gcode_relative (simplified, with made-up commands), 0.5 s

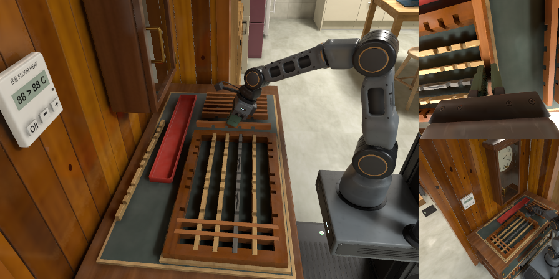R 498 -156 873, 42 0 -91, 0 -100 -1, 11. Camera 455 761 1488, 11 -79 -61, -99 -12 -3

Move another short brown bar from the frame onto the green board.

G91 G1 X1.7 Y-96.7 Z-26.3 A0.0 B0.0 C0.0 S0.1
